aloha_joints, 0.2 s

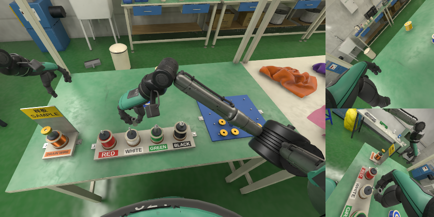R joints 41 24 -50 112 58 -79 -12, 382 47 164, -1 0 -100, 24 97 0, 10, tips 15 34 124, 23 59 125, 6 60 125, -10 43 56, -22 42 51. L joints 46 54 -36 84 65 -62 -2, 585 344 169, 1 0 -100, -96 29 -1, 74, tips 15 -2 125, 23 -91 125, 7 -91 125, -10 -40 66, -22 -39 59. Torso joints 337. Base. Head -8 49. Camera 96 -10 569, 62 -9 -78, -13 -99 1
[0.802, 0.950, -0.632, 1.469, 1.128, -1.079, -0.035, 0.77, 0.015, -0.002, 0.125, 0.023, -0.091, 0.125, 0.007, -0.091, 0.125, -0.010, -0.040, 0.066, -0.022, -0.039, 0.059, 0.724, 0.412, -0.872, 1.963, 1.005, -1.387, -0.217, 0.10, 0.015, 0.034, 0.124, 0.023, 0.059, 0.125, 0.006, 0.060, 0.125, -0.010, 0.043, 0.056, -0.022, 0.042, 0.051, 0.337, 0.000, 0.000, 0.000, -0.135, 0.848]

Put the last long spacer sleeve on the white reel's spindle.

[0.802, 0.951, -0.632, 1.471, 1.127, -1.080, -0.033, 0.77, 0.015, -0.002, 0.125, 0.023, -0.091, 0.125, 0.007, -0.091, 0.125, -0.010, -0.040, 0.066, -0.021, -0.039, 0.059, 0.725, 0.353, -0.917, 1.914, 0.943, -1.356, -0.192, 0.00, 0.015, 0.045, 0.121, 0.023, 0.054, 0.124, 0.006, 0.054, 0.123, -0.011, 0.042, 0.057, -0.022, 0.042, 0.051, 0.337, 0.000, 0.000, 0.000, -0.137, 0.846]
